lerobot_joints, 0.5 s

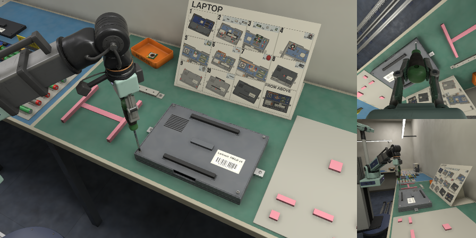R joints 51 109 61 61 0 -109 -17, 396 -430 202, 0 0 -100, 56 83 0, 31. Torso joints 576. Base. Camera -59 -847 820, 58 35 -74, 46 -88 -6
{"j1.pos": 51.3, "j2.pos": 108.8, "j3.pos": 61.2, "j4.pos": 61.2, "j5.pos": 0.2, "j6.pos": -108.6, "j7.pos": -16.9, "grip.pos": 32, "t1.pos": 576.5, "forward.pos": 0.0, "left.pos": 0.0, "turn_left.pos": 0.0}

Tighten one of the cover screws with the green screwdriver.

{"j1.pos": 51.4, "j2.pos": 108.6, "j3.pos": 62.9, "j4.pos": 62.9, "j5.pos": -0.1, "j6.pos": -108.5, "j7.pos": 63.4, "grip.pos": 22, "t1.pos": 576.5, "forward.pos": 0.0, "left.pos": -0.2, "turn_left.pos": 0.0}
